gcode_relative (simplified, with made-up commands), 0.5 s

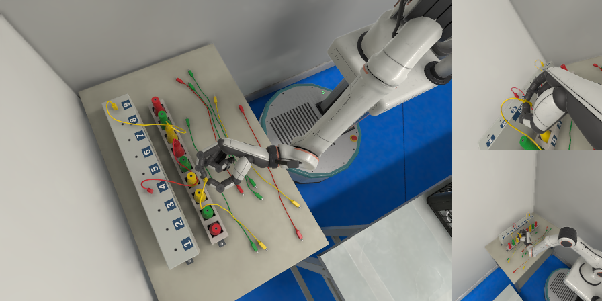R 797 145 188, 92 25 -30, 29 -95 11, 0, tips 25 52 154, 28 79 156, 9 64 89, -15 61 79, -31 59 72. Base. Camera 849 273 891, -20 -25 -95, -89 45 7

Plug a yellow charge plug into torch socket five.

G91 G1 X23.1 Y12.6 Z-36.7 A8.0 B-6.4 C-4.0 S0.0
